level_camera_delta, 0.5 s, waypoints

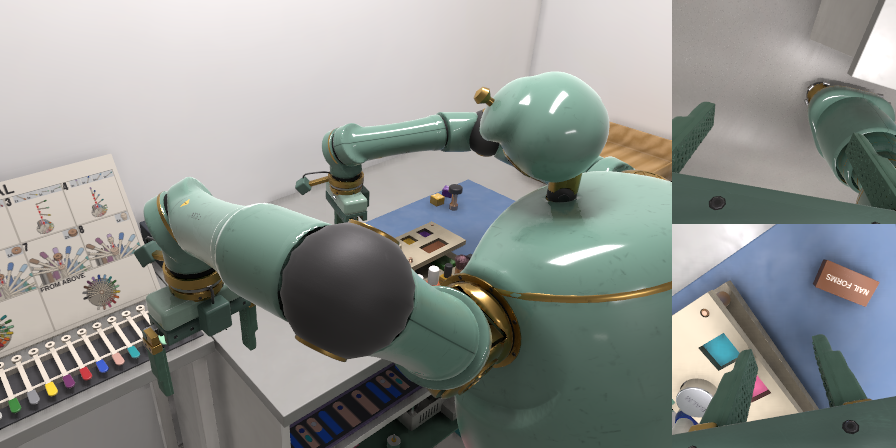R 19 645 1006, 0 100 0, -35 0 94, 47. L -161 528 540, 0 100 0, 75 0 66, 110. Base. Camera 745, 0 52 86, 100 0 0

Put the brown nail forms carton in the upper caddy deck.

R470514535501434500500 L500500500 B500500500
